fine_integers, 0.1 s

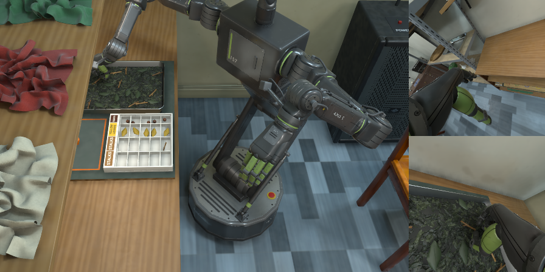R 407 -526 47, 1 -2 -100, 22 -97 2, 7, tips 18 31 106, 18 62 108, 7 44 74, -10 40 66, -21 39 60. L 463 374 385, 0 0 -100, -100 0 0, 96, tips 15 12 123, 21 -106 124, 4 -106 125, -13 -107 122, -28 -104 102. Base. Camera 1019 697 1231, -47 -44 -77, -72 69 5
40663,-52640,4725,30990,3491,98,678,1763,3123,10614,1795,6236,10788,654,4366,7419,-974,4019,6576,-2137,3941,5956,46263,37437,38472,22212,-22198,-42,9600,1507,1198,12309,2108,-10566,12423,399,-10620,12530,-1253,-10689,12155,-2814,-10438,10222,0,0,0

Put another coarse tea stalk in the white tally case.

40677,-52720,4469,30994,3489,99,672,1768,3086,10632,1795,6226,10779,652,4374,7437,-979,4040,6541,-2117,3939,5961,46269,37434,38467,22208,-22193,-54,9600,1507,1198,12309,2108,-10566,12424,399,-10620,12530,-1253,-10689,12155,-2814,-10438,10222,3,20,-1
